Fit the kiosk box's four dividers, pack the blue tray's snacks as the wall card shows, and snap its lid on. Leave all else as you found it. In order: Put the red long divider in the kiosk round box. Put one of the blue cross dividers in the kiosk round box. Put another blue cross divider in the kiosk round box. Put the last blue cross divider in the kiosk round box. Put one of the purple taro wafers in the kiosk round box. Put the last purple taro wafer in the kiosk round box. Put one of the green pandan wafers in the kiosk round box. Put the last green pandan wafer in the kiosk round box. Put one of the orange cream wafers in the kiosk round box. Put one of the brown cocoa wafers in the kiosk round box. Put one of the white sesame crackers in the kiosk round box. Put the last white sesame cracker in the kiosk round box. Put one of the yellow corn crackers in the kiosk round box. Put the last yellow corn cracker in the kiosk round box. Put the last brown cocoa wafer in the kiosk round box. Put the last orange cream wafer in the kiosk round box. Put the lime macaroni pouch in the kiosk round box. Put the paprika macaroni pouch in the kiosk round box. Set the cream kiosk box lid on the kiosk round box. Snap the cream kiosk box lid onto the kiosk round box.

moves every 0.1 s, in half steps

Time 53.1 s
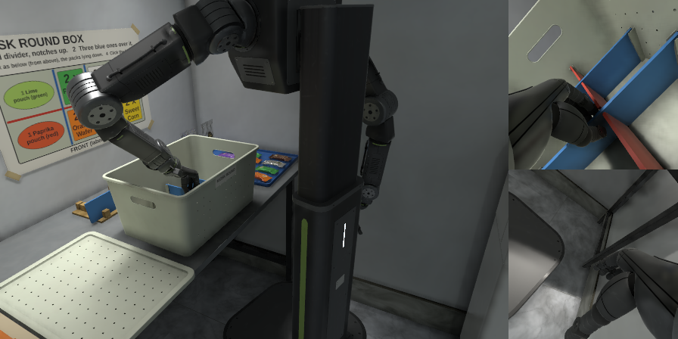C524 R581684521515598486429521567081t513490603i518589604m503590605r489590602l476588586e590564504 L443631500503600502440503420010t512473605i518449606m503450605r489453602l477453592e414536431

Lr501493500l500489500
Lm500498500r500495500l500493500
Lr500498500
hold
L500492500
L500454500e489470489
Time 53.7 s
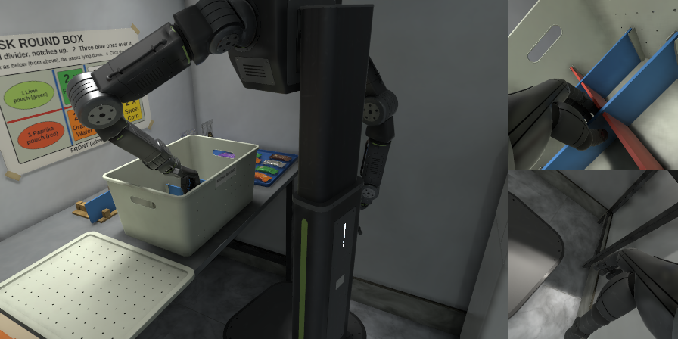C524 R581684521515598486429521567081t513490603i518589604m503590605r489590602l476588586e590564504 L443631500503600502440503420016t513475605i518446606m503447605r489446603l477445592e414536431

L502408500e484444471
L502370500
L502354500
L502348502
L500348502
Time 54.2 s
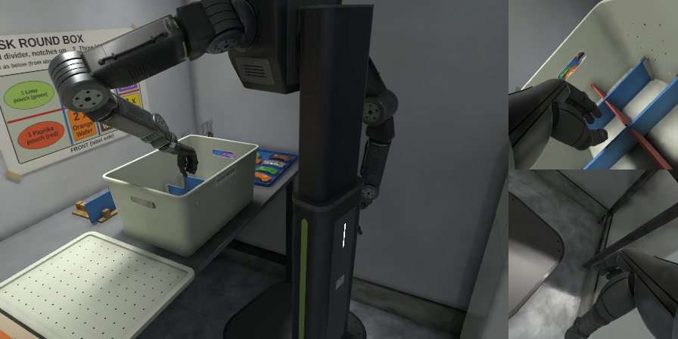C524 R581684521515598486429521567081t513490603i518589604m503590605r489590602l476588586e590564504 L443608500503600502440503420016t513475605i518446606m503447605r489446603l477445592e411524423

L488356503498492500500
L472370504498482500500
L450408507498468500500
L432446508498458500500
L421476511496450500500
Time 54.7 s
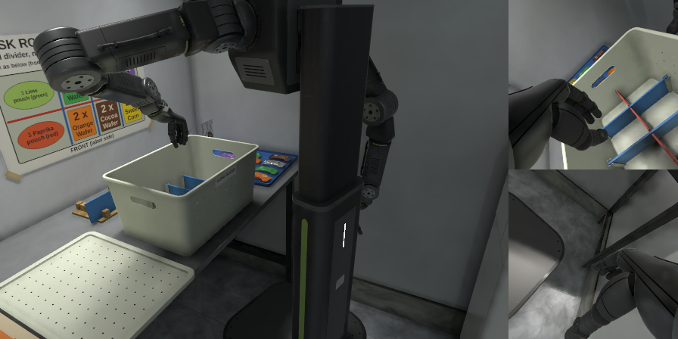C524 R581684521515598486429521567081t513490603i518589604m503590605r489590602l476588586e590564504 L437586501502600501452502412016t513475605i518446606m503447605r489446603l477445592e413514414

L415492511496448500500
L415496511496448502500
L415498511496448502500
L415498511496448502500
L416500509496446502500
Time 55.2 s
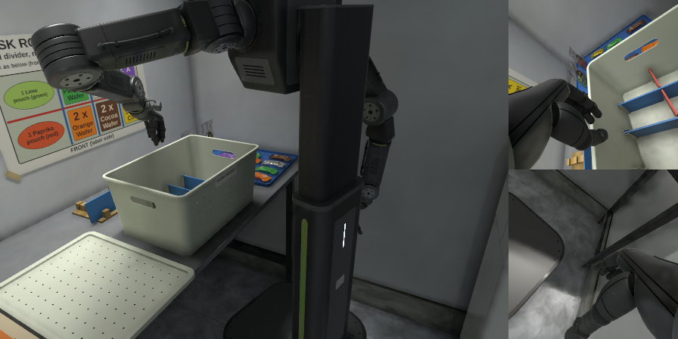C524 R581684521515598486429521567081t513490603i518589604m503590605r489590602l476588586e590564504 L420584503502600499485499401016t513475605i518446606m503447605r489446603l477445592e414512413

L416502509498446502500
L419504511498446502500
L421512511496448502500
L425520511496448500500e487506523
L431532510496448500500
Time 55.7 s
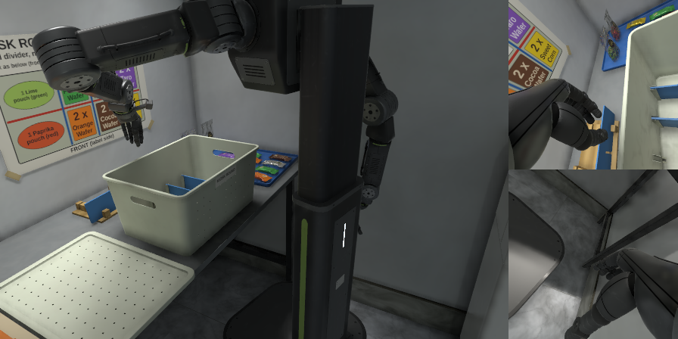C524 R581684521515598486429521567081t513490603i518589604m503590605r489590602l476588586e590564504 L403586505502600497521497402016t513475605i518446606m503447605r489446603l477445592e413514415

L434540508496448500500
L438548508496448500500
L442552508496448500500
L444558508496446500500
L446562507496446500500
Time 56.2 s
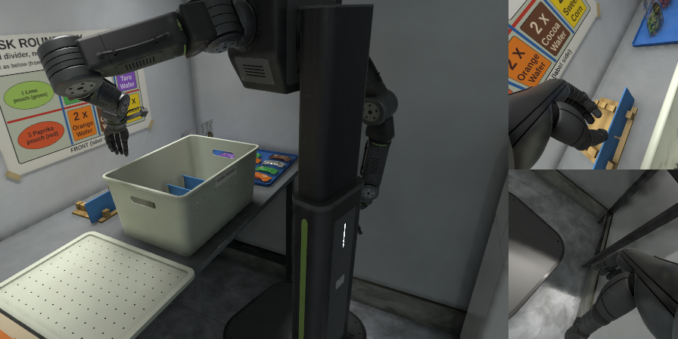C524 R581684521515598486429521567081t513490603i518589604m503590605r489590602l476588586e590564504 L391595507505600495554494416016t513475605i518446606m503447605r489446603l477445592e410518422

L448564507496446500500
L450568507496448500500
L450574507496448500500
L454576505496450500500
L466558504498464502500
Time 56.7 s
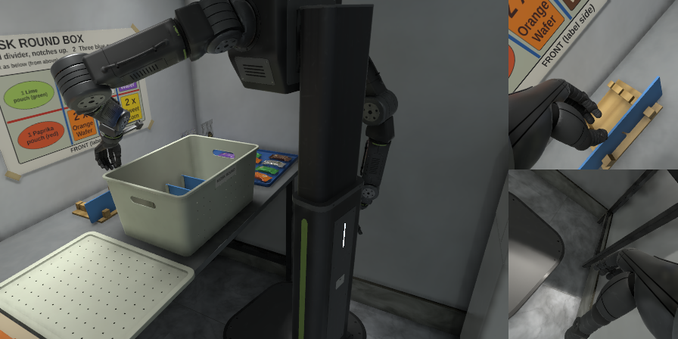C524 R581684521515598486429521567081t513490603i518589604m503590605r489590602l476588586e590564504 L381609508508600495580491441016t513475605i518446606m503447605r489446603l477445592e410527431

hold
hold
hold
hold
L495528486
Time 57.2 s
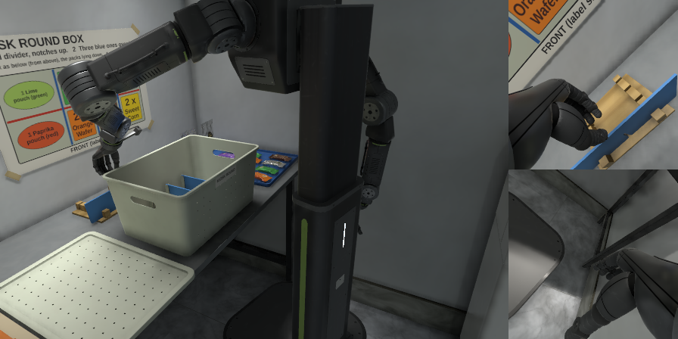C524 R581684521515598486429521567081t513490603i518589604m503590605r489590602l476588586e590564504 L378613508507600495585492448016t513475605i518446606m503447605r489446603l477445592e410531434

L488554475
L488570473
L491568479500500500500
L497558488e505524520
L500546496
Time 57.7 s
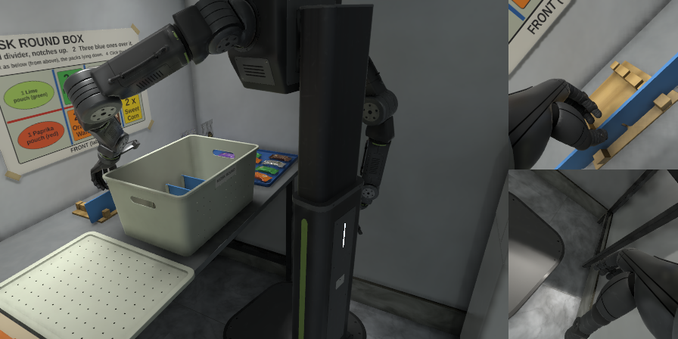C524 R581684521515598486429521567081t513490603i518589604m503590605r489590602l476588586e590564504 L376625504507600495585491448016t513475605i518446606m503447605r489446603l477445592e412535435

L502530498
hold
hold
Lt500496500i500505500m500503500r500504500l500504500
Lt500494500i500507500m500505500r500506500l500506500
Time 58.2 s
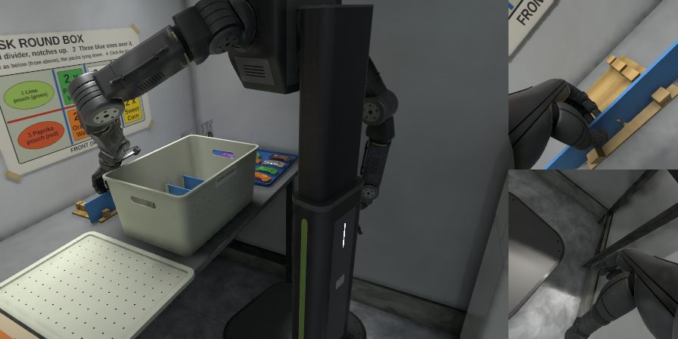C524 R581684521515598485429521567081t513490603i518589604m503590605r489590602l476588586e590564504 L376629504507600495585491448015t513475605i518447606m503447605r489446603l477445592e412537437

Li500507499m500505500r500506500l500506500
Lt500495500i500508499m500505500r500506500l500506499
Lt500495500m500505500r500506500l500506499
Lm500505500r500506499
Lt500498499i499501499m500503500l500504500
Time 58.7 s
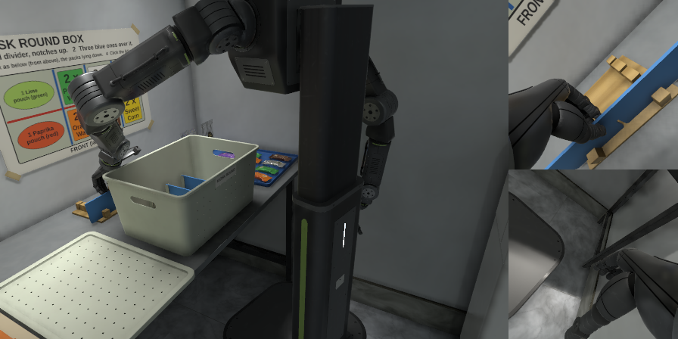C524 R581684521515598486429521567081t513490603i518589604m503590605r489590602l476588586e590564504 L376628504507600495585491448001t513469605i518455606m503455605r489456603l477455591e412537437

Lt500494497i499504498m500500499r500504500l500504500
Lt501492497
Li500505499r501501500
Lr501503499
Lm500501500
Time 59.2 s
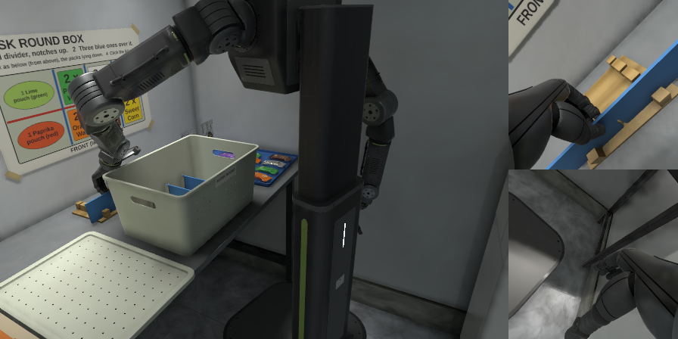C524 R581684521515598486429521567081t513490603i518589604m503590605r489590602l476588586e590564504 L376628504507600495585491448001t513469605i518455606m503455604r489458603l477459591e412537437

Lr500502499
hold
hold
L502480502
L502456502
L500426502
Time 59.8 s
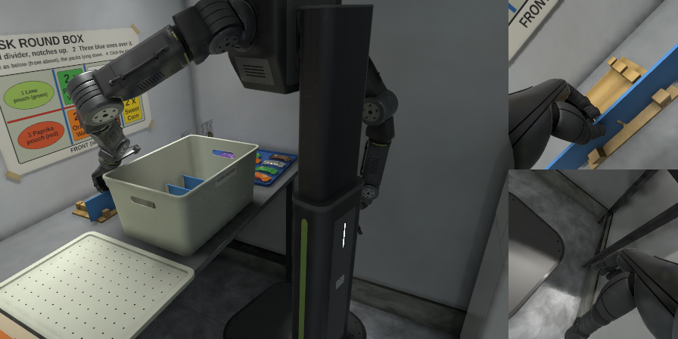C524 R581684521515598485429521567081t513490603i518589604m503590605r489590602l476588586e590564504 L376626504507600495585492448001t513469605i518456606m503456605r489458603l477459591e412536436

L502404500
L502388500
L502386500
L502414500
L502450500
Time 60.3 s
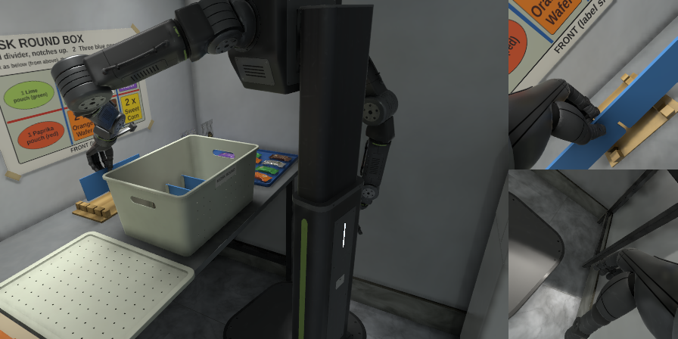C524 R581684521515598486429521567081t513490603i518589604m503590605r489590602l476588586e590564504 L376607504507600496585492448001t513469605i518455606m503456605r489459602l477459591e410526429

hold
hold
Lt499493498r501502499
hold
L500474500
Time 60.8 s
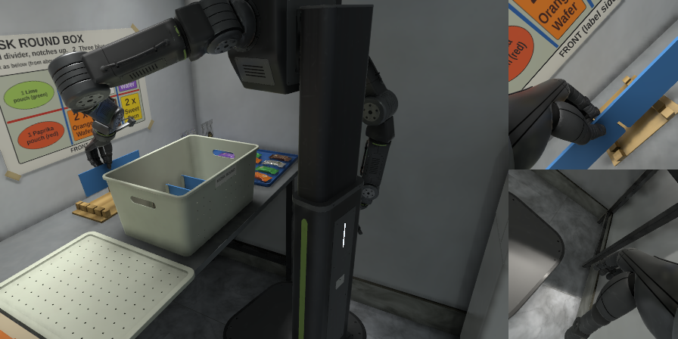C524 R581684521515598486429521567081t513490603i518589604m503590605r489590602l476588586e590564504 L376605504507600495585491448001t513469605i518455606m503456605r490459602l477459591e410525428

L502430500
L502388500e496448472
L504362500
L512362497500508500500
L530376492500520500500
